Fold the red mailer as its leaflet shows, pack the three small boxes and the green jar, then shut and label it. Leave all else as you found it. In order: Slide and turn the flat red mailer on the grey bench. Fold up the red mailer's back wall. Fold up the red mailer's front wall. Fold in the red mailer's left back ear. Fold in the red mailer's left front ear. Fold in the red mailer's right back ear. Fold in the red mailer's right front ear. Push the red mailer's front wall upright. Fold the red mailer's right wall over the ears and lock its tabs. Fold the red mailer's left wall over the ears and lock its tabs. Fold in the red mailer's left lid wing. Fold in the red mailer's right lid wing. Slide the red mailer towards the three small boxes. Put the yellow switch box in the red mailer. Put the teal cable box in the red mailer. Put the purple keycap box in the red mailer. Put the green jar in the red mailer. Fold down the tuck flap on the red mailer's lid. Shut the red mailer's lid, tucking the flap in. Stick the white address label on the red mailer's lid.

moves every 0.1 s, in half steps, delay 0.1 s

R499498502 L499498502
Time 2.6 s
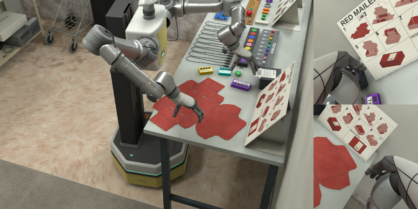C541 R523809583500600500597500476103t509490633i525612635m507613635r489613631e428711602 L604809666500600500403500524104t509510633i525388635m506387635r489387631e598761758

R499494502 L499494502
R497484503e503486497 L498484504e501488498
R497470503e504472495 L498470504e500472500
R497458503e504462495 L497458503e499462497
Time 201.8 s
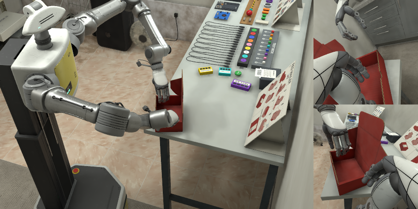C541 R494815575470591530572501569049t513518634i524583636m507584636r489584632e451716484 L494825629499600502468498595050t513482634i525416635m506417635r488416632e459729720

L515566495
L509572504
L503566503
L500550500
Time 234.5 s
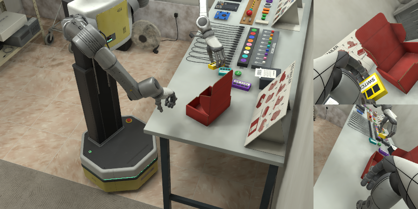C541 R496810601500600500566500575032t515527634i524574636m506575635r489575631e425694573 L569808681512596475450527582043t514480634i525421635m506420635r488420631e551718788

L504508480508480506500t500488498
L495514487516482509500t500488498
L483522493523486512500t500488498
L473526498526488515500t500488498
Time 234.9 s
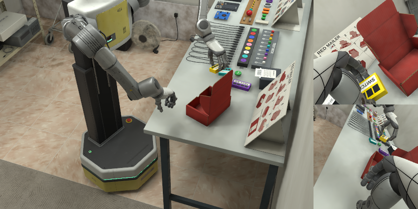C541 R496810601500600500566500575032t515527634i524574636m506575635r489575631e425694573 L569812678507599487438514577043t514480634i525421635m506420635r488420631e556716778

L468526500524490514500t500488498
L466520499518492509500t500488498e513500458
L471512497509494504500t500488498
L472506489502494501500t500488498
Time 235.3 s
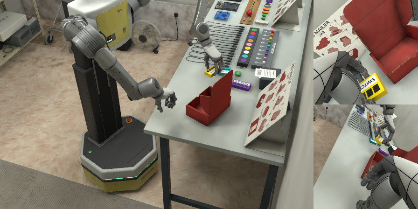C541 R496810601500600500566500575032t515527634i524574636m506575635r489575631e425694573 L562817678500600500432499574043t514480634i525421635m506420635r488420631e558715769

L473502480501494498500t500488498
L473502472501496498500t500488498
L473502461500496500500t500488498
L471502454500496500500t500488498
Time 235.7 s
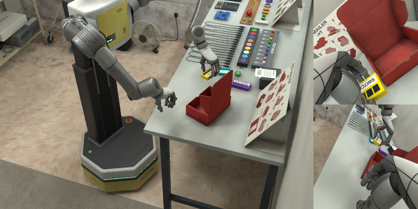C541 R496810601500600500566500575032t515527634i524574636m506575635r489575631e425694573 L556818671500600501429499571043t514480634i525421635m506420635r488420631e560718761

L471502449500496500500t500488498e511508431
L470500442500496500500t500488498e508506421
L471500434500496500500t499488498e506506416
L469500427t499488498
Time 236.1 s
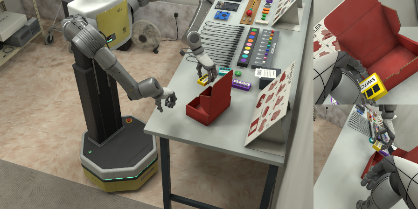C541 R496810601500600500566500575032t515527634i524574636m506575635r489575631e425694573 L551819659499600501427499569043t514480634i525421635m506420635r488420631e562719745

L471498423499498497500t499488498
L471498417t499488498
L472498411498498499500t499488498e487508404
L477498430t499488498e486502423
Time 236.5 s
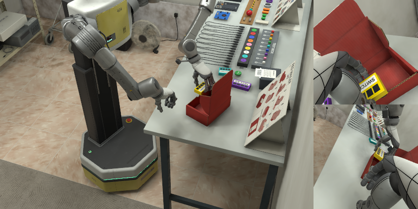C541 R496810601500600500566500575032t515527634i524574636m506575635r489575631e425694573 L544819638500600500426500568043t514480634i525421635m506420635r488420631e561722726

L489496468t499488498e494502467
Lt499488498
Lt499488498
Lt499488498
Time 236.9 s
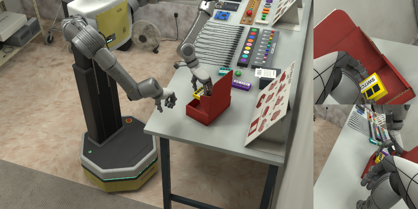C541 R496810601500600500566500575032t515527634i524574636m506575635r489575631e425694573 L544819636500600500426500568043t514480634i525421635m506420635r488420631e560722722

Lt499488498
Lt499488498
L499500502t499488498
Lt499488498
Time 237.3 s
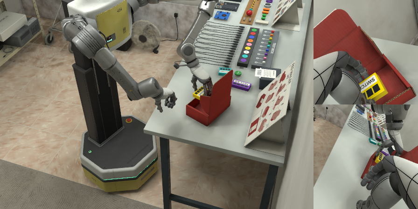C541 R496810601500600500566500575032t515527634i524574636m506575635r489575631e425694573 L544819636500600500426500568043t514480634i525421635m506420635r488420631e560722722

Lt499488498
Lt499488498
Lt499488498
L500502496t499488498
L511520472t499488498
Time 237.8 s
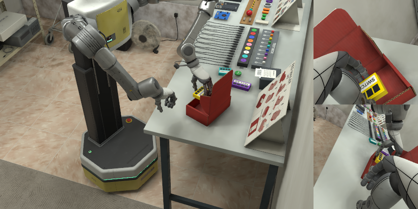C541 R496810601500600500566500575032t515527634i524574636m506575635r489575631e425694573 L544819636500600500426500568043t514480634i525421635m506420635r488420631e560722722

L521538448t499488498
L512548451t499488498e489538452
L496552468t499488498
L488550482t499488498
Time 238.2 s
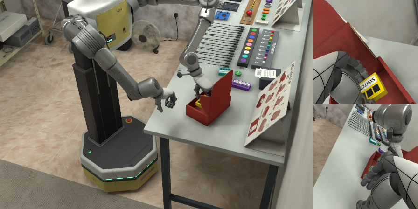C541 R496810601500600500566500575032t515527634i524574636m506575635r489575631e425694573 L546831626500600501426500568043t514480634i525421635m506420635r488420631e558730713

L487546490t499488498
L493542497t499488498m501503500
L497538501t499488498e494530489
L499532502t498488498
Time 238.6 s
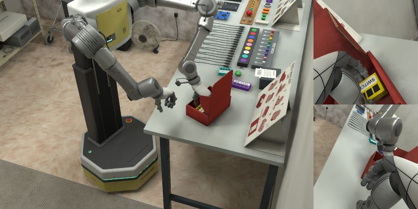C541 R496810601500600500566500575032t515527634i524574636m506575635r489575631e425694573 L545839625500600500426500568043t514480634i525421635m507420635r488420631e557739710

L497524501t498488498m500504499
L499512502t498488498
Lt498488498
Lt498488498
